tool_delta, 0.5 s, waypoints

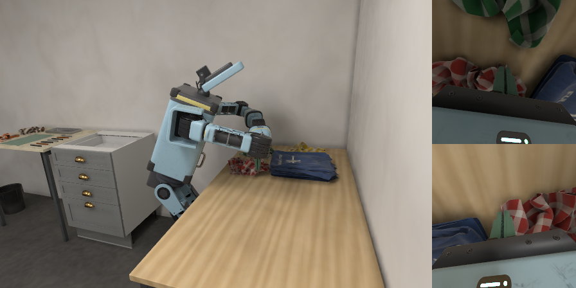R 210 582 1420, 1 100 0, -95 1 32, 2. L 248 583 1636, 1 100 1, 95 -1 -32, 2. Base. Camera 1448, -1 29 96, 100 5 0

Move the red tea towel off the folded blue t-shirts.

R539502302516499479499 L492488308484500481499 B500500500
